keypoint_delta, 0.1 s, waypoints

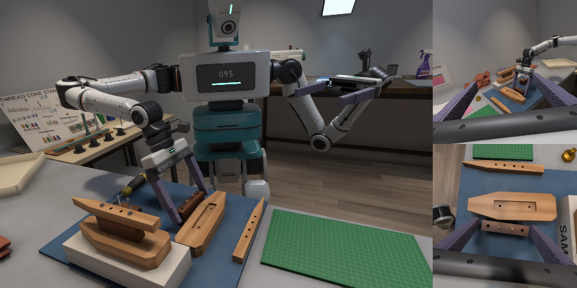R -88 377 510, 36 91 -20, -49 0 -87, 118. L 266 133 619, -88 7 -47, -48 -2 88, 128. Camera 422, -2 38 92, 100 6 0

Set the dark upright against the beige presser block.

R499503501500499497500497497 L499500501499500497502500499
